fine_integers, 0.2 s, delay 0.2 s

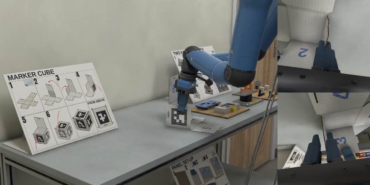R 528 -90 74, -12 68 -72, -99 -16 1, 16. L 450 13 89, 17 4 -98, -16 99 1, 1. Base. Camera -357 1412 496, 58 -79 -21, -81 -59 0
52756,-9018,7416,-19346,16485,7927,1619,45001,1346,8950,-2402,29556,420,93,0,0,0

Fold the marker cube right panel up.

51511,-16772,7161,-20161,16861,7009,819,45957,1560,9508,-2492,30624,342,0,-8,11,1
